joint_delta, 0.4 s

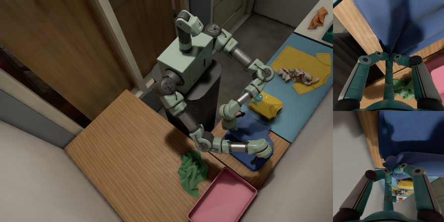R joints 51 13 -40 68 85 -105 -83, 615 -74 932, 12 34 -93, -85 53 8, 8, tips 0 3 144, 12 13 142, -15 8 146. L joints 74 1 -103 103 -148 106 70, 380 -59 931, 13 8 -99, 99 -6 13, 2, tips 0 12 144, 10 -2 144, -5 -1 145. Torso joints 500. Base. Camera 537 -579 2204, -40 26 -88, 76 62 -16

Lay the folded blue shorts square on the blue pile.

R499505491469484500478511t500522484i481483486m533482475 L485474485448527441513522t500479487i470513476m530515474 B500500500
